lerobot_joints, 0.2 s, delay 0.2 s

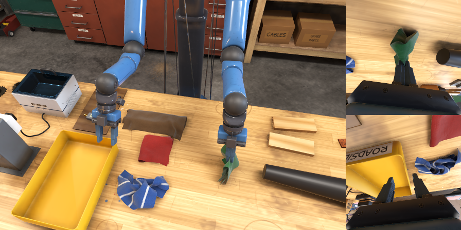R joints 0 32 82 -3 -84 5, 720 -232 1016, 50 -6 -87, 10 100 -1, 48. L joints 1 37 71 -3 -88 -7, 720 236 992, 35 6 -94, 9 99 10, 4. Torso joints 739. Camera 1181 131 1799, -61 -13 -78, -16 99 -4
{"right_j1.pos": 0.3, "right_j2.pos": 32.1, "right_j3.pos": 81.9, "right_j4.pos": -3.1, "right_j5.pos": -84.2, "right_j6.pos": 4.7, "right_grip.pos": 51, "left_j1.pos": 0.8, "left_j2.pos": 37.2, "left_j3.pos": 71.2, "left_j4.pos": -3.0, "left_j5.pos": -87.9, "left_j6.pos": -7.5, "left_grip.pos": 4, "t1.pos": 738.6}

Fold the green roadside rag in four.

{"right_j1.pos": 0.4, "right_j2.pos": 32.1, "right_j3.pos": 81.8, "right_j4.pos": -3.1, "right_j5.pos": -84.2, "right_j6.pos": 4.7, "right_grip.pos": 51, "left_j1.pos": -4.3, "left_j2.pos": 36.5, "left_j3.pos": 69.9, "left_j4.pos": -9.2, "left_j5.pos": -86.3, "left_j6.pos": -3.8, "left_grip.pos": 2, "t1.pos": 738.6}
